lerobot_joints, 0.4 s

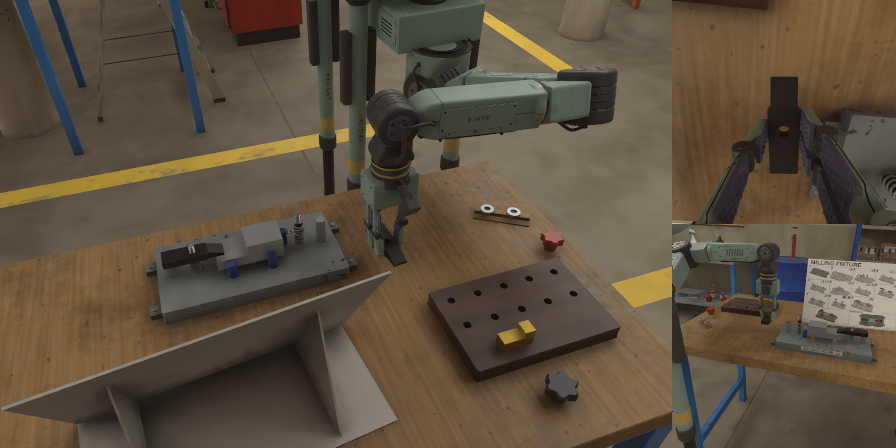R joints -22 108 77 116 68 93 -99, 544 -263 61, 0 0 -100, 4 -100 0, 32. Torso joints 558. Base. Camera 1218 -601 731, -72 26 -65, 36 93 -2
{"j1.pos": -22.1, "j2.pos": 107.9, "j3.pos": 77.1, "j4.pos": 116.3, "j5.pos": 68.4, "j6.pos": 93.2, "j7.pos": -99.2, "grip.pos": 26, "t1.pos": 558.3, "forward.pos": 0.0, "left.pos": 0.0, "turn_left.pos": 0.0}

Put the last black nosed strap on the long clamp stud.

{"j1.pos": -10.5, "j2.pos": 108.1, "j3.pos": 72.3, "j4.pos": 109.5, "j5.pos": 67.0, "j6.pos": 100.0, "j7.pos": -68.1, "grip.pos": 17, "t1.pos": 558.7, "forward.pos": -0.1, "left.pos": -0.1, "turn_left.pos": 0.0}
